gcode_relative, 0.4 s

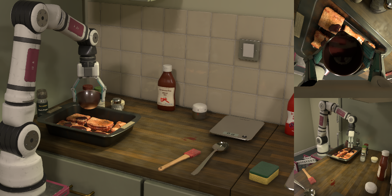R 722 -6 123, -7 -5 -100, 57 -82 0, 98. Camera -805 -1067 754, 84 44 -32, 47 -88 1

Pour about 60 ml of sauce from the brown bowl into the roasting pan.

G91 G1 X-9.7 Y-52.8 Z-0.3 A-0.9 B1.3 C0.1 S84.0
